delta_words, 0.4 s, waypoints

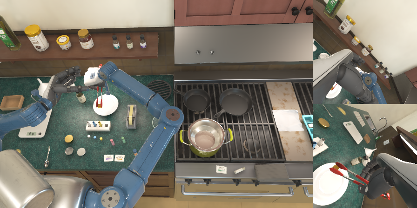R -442 1245 941, 0 93 37, -100 -2 5, 23, tips 22 38 176, 34 83 178, 9 82 178, -15 61 80, -31 59 72. L -427 937 758, 88 17 44, 46 -13 -88, 136, tips 21 15 175, 30 -148 177, 6 -149 178, -18 -150 173, -40 -147 146. Camera 1393, -5 84 54, 100 6 0

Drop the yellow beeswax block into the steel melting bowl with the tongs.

R right 80 up 89 near 92 tipaway 1 ccw 2 close 14t501511498i499494498m500495498r500500500l501500500 L up 1 near 1 tipaway 0
